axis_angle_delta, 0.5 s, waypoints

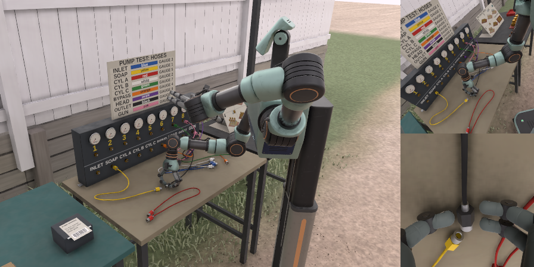R 490 -215 4, 8 28 -96, -87 50 7, 28, tips 0 -24 129, 12 22 130, -12 22 131. L 352 100 554, 4 -94 -34, -91 11 -40, 126, tips 0 102 126, 12 -103 129, -12 -103 129. Base. Camera 333 1253 981, 0 -91 -42, -100 -2 3

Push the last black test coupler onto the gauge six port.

right position: 0.0 -0.1 -0.3; rotation: -0.20 -0.97 -0.14 0.1; gripper: 1.8; thumb: 0.0 0.7 0.0; index: 0.0 -0.4 0.1; middle: 0.0 -0.5 0.0
left position: 0.0 0.0 0.0; rotation: 0.31 0.95 -0.07 0.1; thumb: 0.0 0.0 0.0; index: 0.0 0.0 0.0; middle: 0.0 0.0 0.0
base: 0.0 0.0 0.0
